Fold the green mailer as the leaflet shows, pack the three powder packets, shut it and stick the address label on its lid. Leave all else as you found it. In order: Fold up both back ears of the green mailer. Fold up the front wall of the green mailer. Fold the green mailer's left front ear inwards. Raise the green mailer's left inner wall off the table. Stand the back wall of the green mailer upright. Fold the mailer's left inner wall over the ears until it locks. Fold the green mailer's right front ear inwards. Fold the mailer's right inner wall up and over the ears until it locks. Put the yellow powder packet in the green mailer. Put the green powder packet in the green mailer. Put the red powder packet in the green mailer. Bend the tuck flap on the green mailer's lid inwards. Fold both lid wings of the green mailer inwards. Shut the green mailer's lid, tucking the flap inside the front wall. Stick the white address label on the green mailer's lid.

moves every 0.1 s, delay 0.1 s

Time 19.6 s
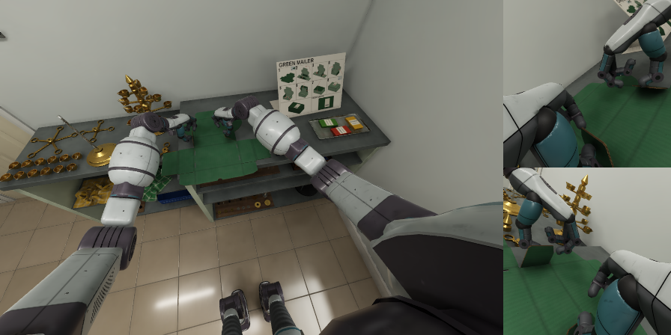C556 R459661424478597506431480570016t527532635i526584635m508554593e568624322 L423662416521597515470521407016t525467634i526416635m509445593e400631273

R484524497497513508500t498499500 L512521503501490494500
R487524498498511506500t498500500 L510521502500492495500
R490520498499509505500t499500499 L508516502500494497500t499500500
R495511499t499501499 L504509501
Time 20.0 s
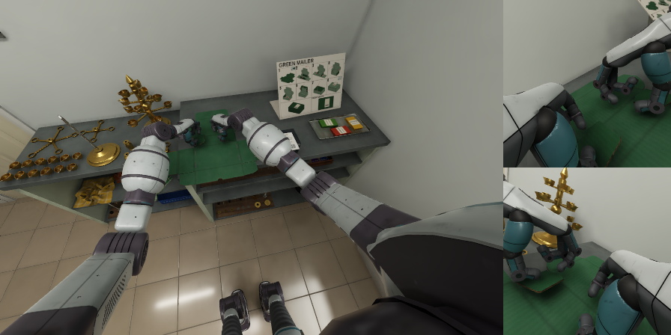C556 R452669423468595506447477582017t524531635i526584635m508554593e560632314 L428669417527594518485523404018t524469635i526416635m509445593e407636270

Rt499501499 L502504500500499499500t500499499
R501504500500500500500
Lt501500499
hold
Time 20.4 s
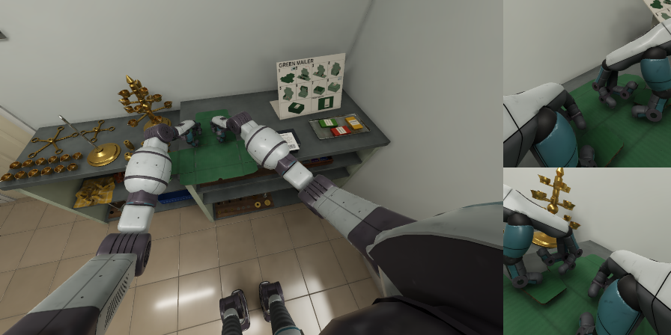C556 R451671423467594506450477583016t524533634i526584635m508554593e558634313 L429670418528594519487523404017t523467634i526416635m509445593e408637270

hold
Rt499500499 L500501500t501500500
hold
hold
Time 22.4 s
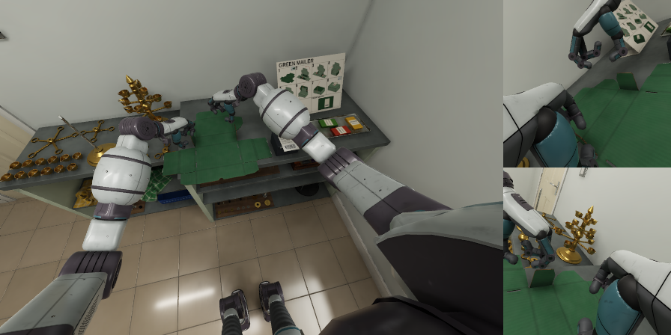C556 R463637420479598502417481552028t524524633i525592635m508554593e573616328 L426651394513598515462519410016t525467633i526416635m509445593e392635257

R499500494502482494500 L510504469499508505500
R497502493502482494500 L510505471499507504500e494503482
R497505493502482494500 L509505474498505503500
R496507493502483495500 L510506476498504501500
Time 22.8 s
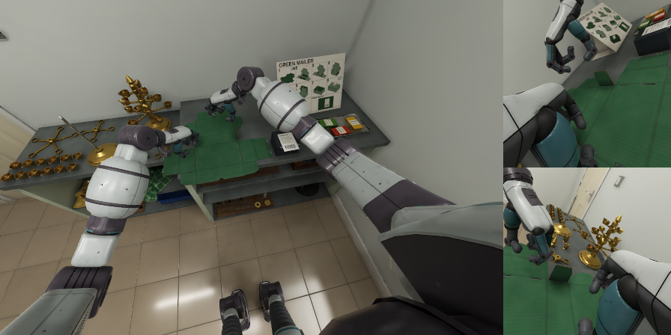C556 R463637417487599501405487527028t524524633i525592635m508554593e572611333 L431653381507599513451515414016t525467633i526416635m509445593e388636248

R494510492502484495500 L510507477498503500500
R493513491502485495500 L511509477498502499500
R491515491501486496500 L512509478498501499500
R491518491501488496500 L513511478498500498500
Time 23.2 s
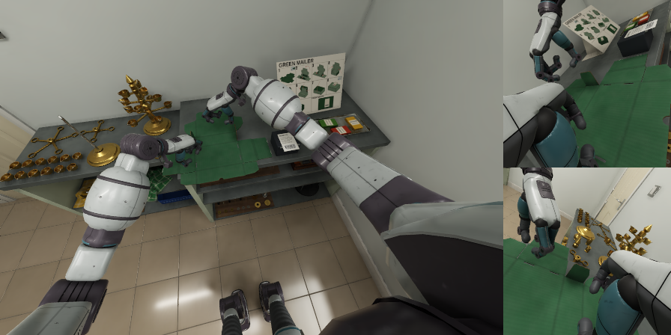C556 R460642414494600502400494503028t524524633i525592635m508554593e567608336 L435656371507599511448513416016t525467633i526416635m509445593e387638241

R489520491501490496500 L513512479498500497500
R487523491501492497500 L513513480497500497500
R486525492501494498500 L513514480497499497500
R484529492501496499500 L514513479498499497500
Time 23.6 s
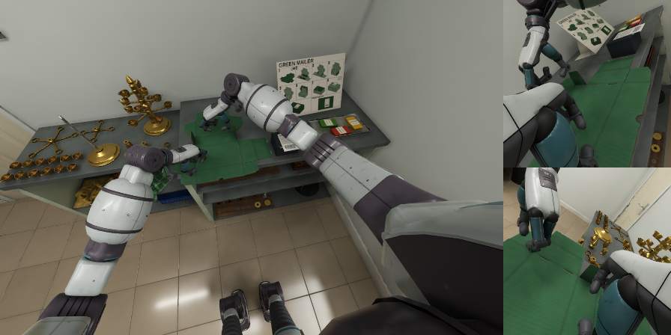C556 R455651410498600503401499489028t524524633i525592635m508554593e560608337 L441661361511599507448512415016t525467633i526416635m509445593e388640233

R483531492 L514513479498499497500
R482532491 L513512480498499498500e508507482
R484529492 L511510483498500498500e507506485
R488523494 L508508487498500498500
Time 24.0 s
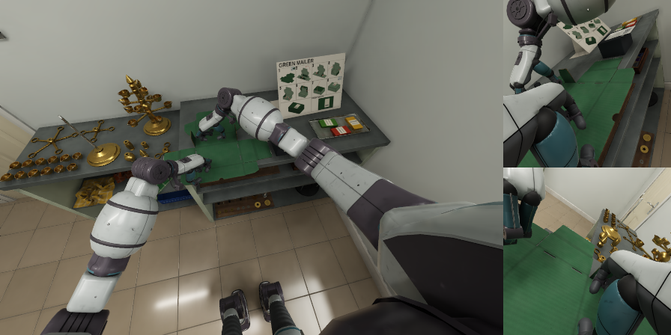C556 R448665407499600503401499486028t524524633i525592635m508554593e554612334 L447666352514599505450511414016t525467633i526416635m509445593e391643225

R494511498 L504504493
hold
R500500500
hold
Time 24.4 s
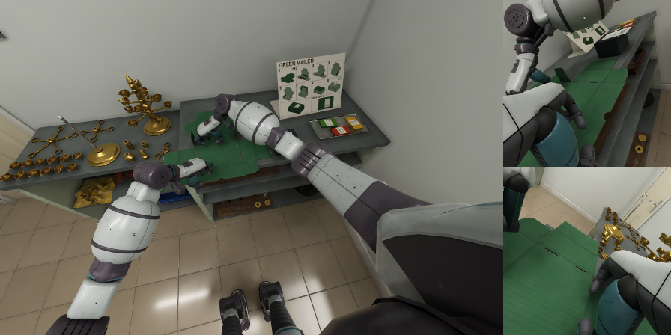C556 R446669406499600504401499486028t524524633i525592635m508554593e551614333 L448668349516599504450511414016t525467633i526416635m509445593e392644221

hold
L500500500
R505504501 L504502500
R515512503 L510505502
R522519504500501500500 L514508503
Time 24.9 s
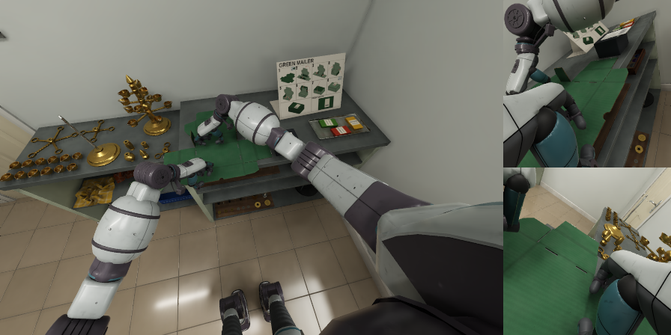C556 R446670406499600504401499486028t524524633i525592635m508554593e551614332 L449668349516599503450511414016t525467633i526416635m509445593e392644222

R525520505 L516509504
R520517504i500499501 L515508504
R513517502t500501500i500497501 L515509504500501500500
Rt500501501i500494501m500500497 L511508507
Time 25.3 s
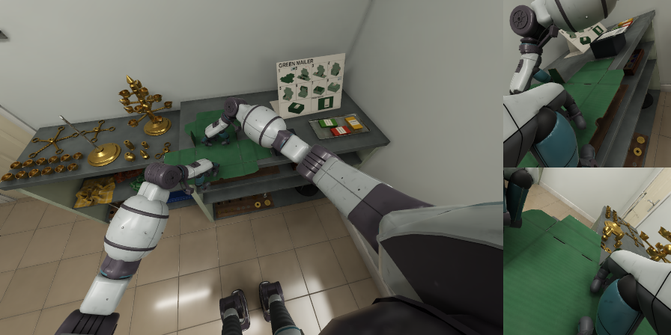C556 R453674408497600504401498487027t524527632i524595634m508554593e555616332 L455672351516599503450511414016t525467633i526416635m509445593e396646224

Rm500499496 L504504510
Rm500500496 L500500511
Rt500498502i500496502m500500496 L498499510
Rm500500496 L499499508
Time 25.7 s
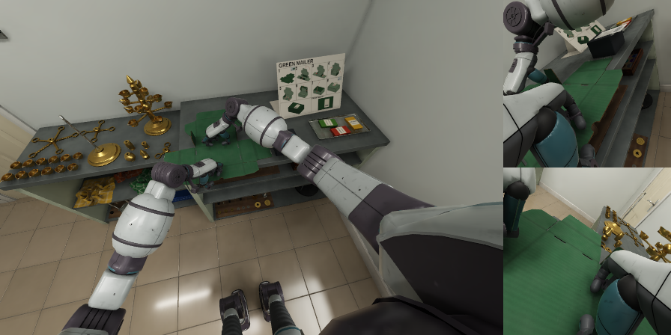C556 R454674408497600504401498487024t524529631i525593633m508554589e556616332 L458674354516599503450511414016t525467633i526416635m509445593e398647227

Ri500497502m500500498 L499499505t499500500
L499498504t498499500
Rt500497502m500500502 L499496504
L499493504t497498499
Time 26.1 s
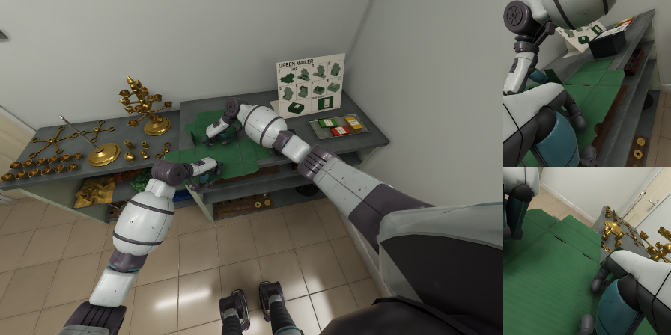C556 R454674408497600504401498488024t524529631i525593633m509554586e556616332 L458673355516599503450511414018t526468634i526416635m509445593e398647228

Ri500498502m500500503 L499491504
L499488505
Rt500496502m500500502 L498485507
Rm500500502 L498481510504502500500
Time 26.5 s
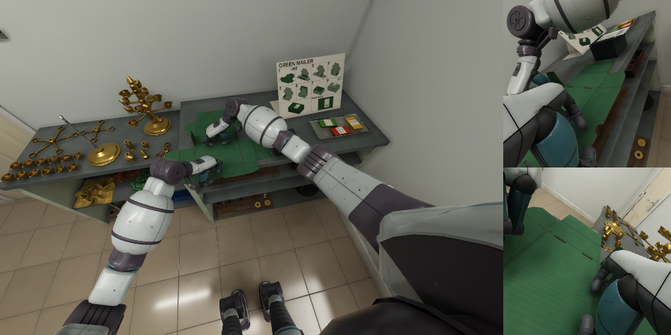C556 R454674408497600504401498488024t524529631i525593633m508554589e556616332 L458670356516599504450511414017t524468633i526416635m509445593e398647229

L498479513510505500500t501500500
L497479518514507500500e495497501
L496483524515507500500
L495488528515506500500
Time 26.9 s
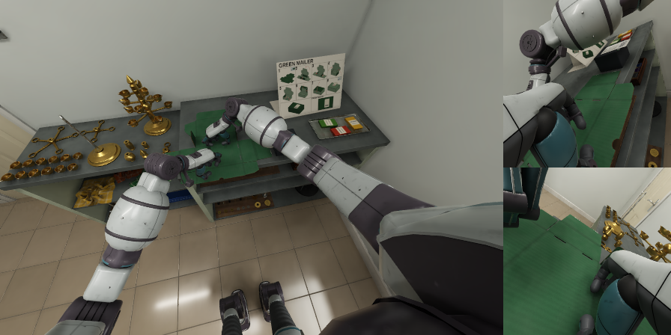C556 R454674408497600504401498487024t524529631i525593633m508554591e556616332 L457661361516597515444522420016t524467633i526416635m509445593e396645231

L494493530514506500500
L494499530514507500500
L494503531515507500500
L495509529512505500500
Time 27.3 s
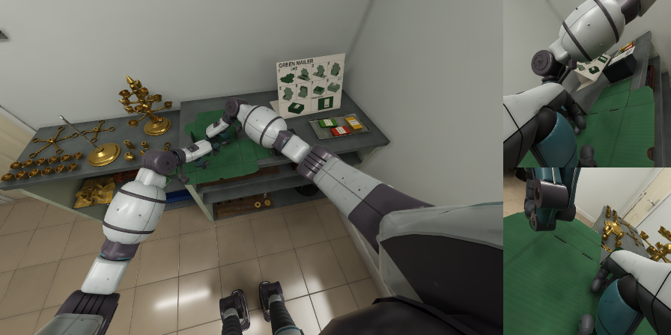C556 R454674408497600504401498487024t524529631i525593633m508554591e556616332 L455657374519592534437538432016t524467633i526416635m509445593e393643235

L496515527
L497516523e507501514
L497513515e507502509
L498508508500500500500
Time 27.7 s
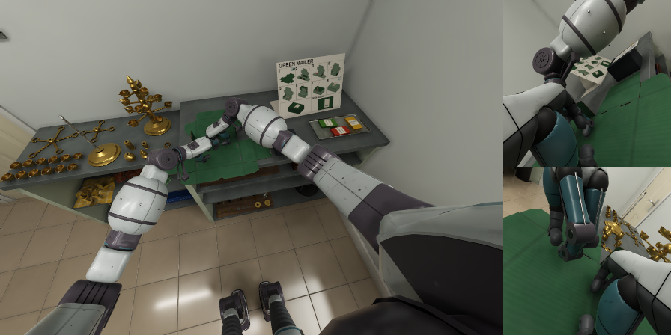C556 R454674408497600504401498487024t524529631i525593633m508554591e556616332 L453662385521588543434545440016t524467633i526416635m509445593e394642241

Rt500497502
hold
hold
hold
L500502502
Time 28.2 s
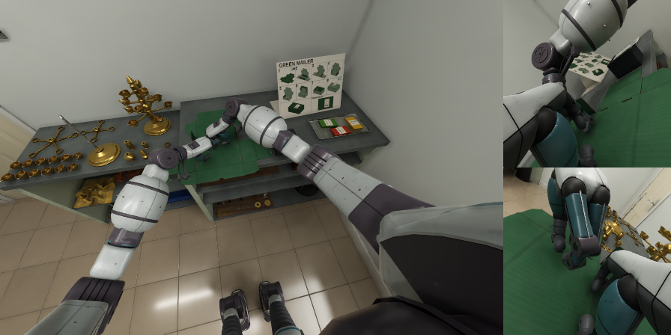C556 R454674408497600504401498487024t524529631i525593633m508554591e556616332 L453663386521588543434545440016t524467633i526416635m509445593e395642242

L501503503
hold
Rt500496502 L500502503
hold
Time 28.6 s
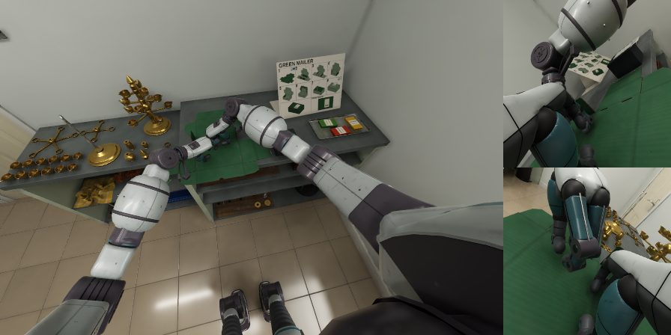C556 R454674408497600504401498487024t524529631i525593633m508554591e556616332 L453664387521588543434545440016t524467633i526416635m509445593e395643242

hold
L501498499t500502500i500499500
L502494495t500505500i499495500
Rt500497502 L502490491t500508500i499493500
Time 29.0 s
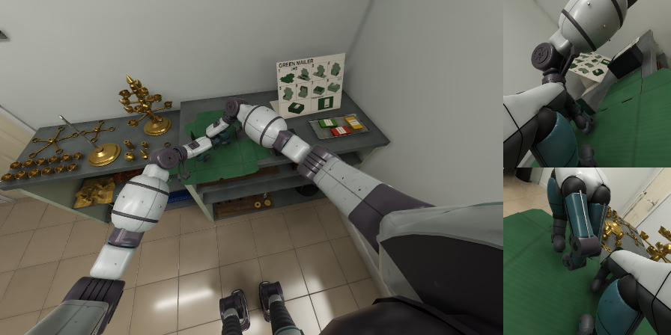C556 R454674408497600504401498487024t524529631i525593633m508554591e556616332 L453663386521588543434545440017t524468633i526415635m509445593e395642242

L502489489499500500500
L503490487497499500500
L504492486495498500500
L504496485494497500500
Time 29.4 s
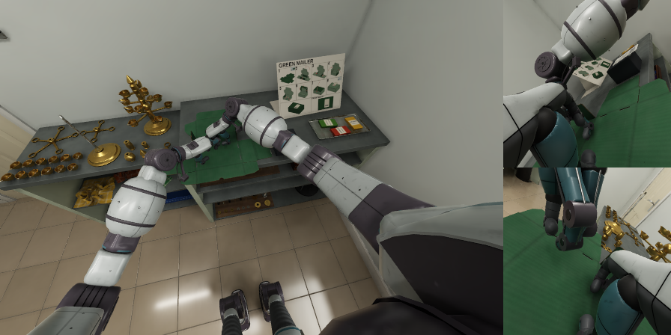C556 R454674408497600504401498487024t524529631i525593633m508554591e556616332 L454658380520589541435543438028t524475633i525409635m509445593e393642238

L504498484493497500500
L504501484491496499500
Rt500496502 L504502484490496500500
L501498486494498500500
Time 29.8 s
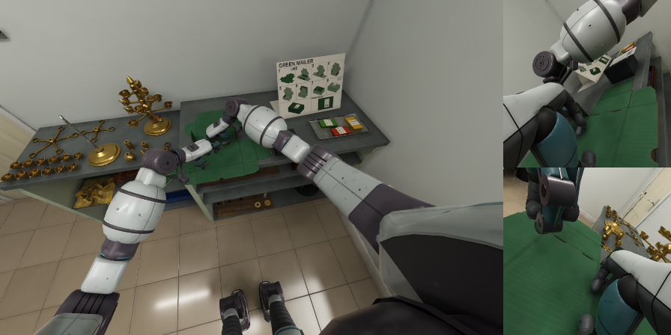C556 R454674408497600504401498487024t524529631i525593633m508554591e556616332 L456657372519593532438536430028t524475633i525409635m509445593e393643235

R506514500 L495490488501501500500
R510504498e511499500 L489482490508504500500
R514493495 L486478491513506500500
R516487490t500498501 L484480491511505500500e482491480
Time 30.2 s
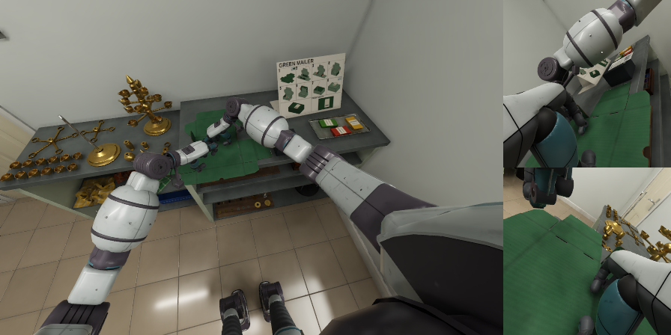C556 R457673407499600504401499488026t524526633i525592634m508554591e558616331 L453651366519591536437539433028t524475633i525409635m509445593e390642229

R515484485t500499500m500500502 L483484488507503500500
R517491480499499500500 L481493485501499501500
R519498477499498500500 L478499485497495501500
R520503474 L476506484492492501500
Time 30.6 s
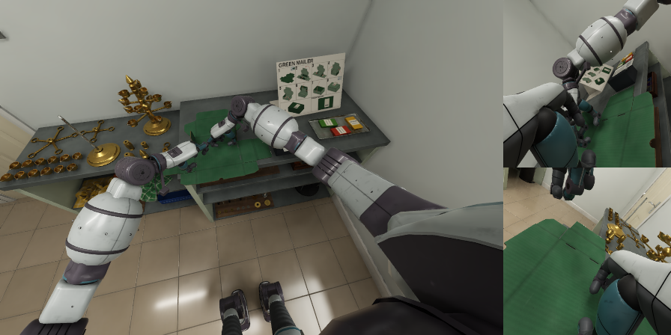C556 R464667400499600504401499487027t524525633i525591635m508554592e569617329 L445645361519589542435544438028t524475633i525409635m509445593e382638221

R519505472499498499500 L475509483489490501500
R517507471 L475512482487489502500
R515508471499499500500 L474514482485488502500
R511509470 L473515482484487502500e498498494
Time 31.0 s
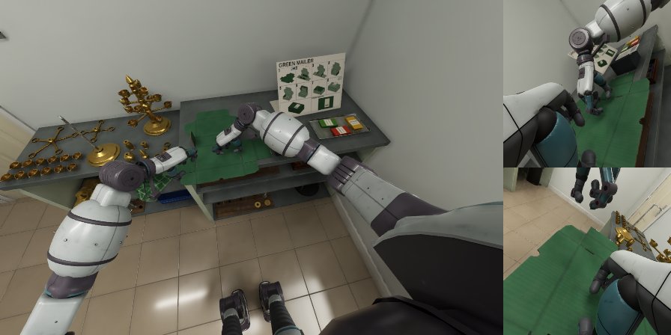C556 R471669388499600504401500484027t524525633i525591635m508554593e580620322 L433649353512595530445531423028t524475633i525409635m509445593e379636214

R508507473 L473514483485488502500e498498495
R504505484 L478511486488491502500
R501504494 L483507489492493502500
L491504494496496502500
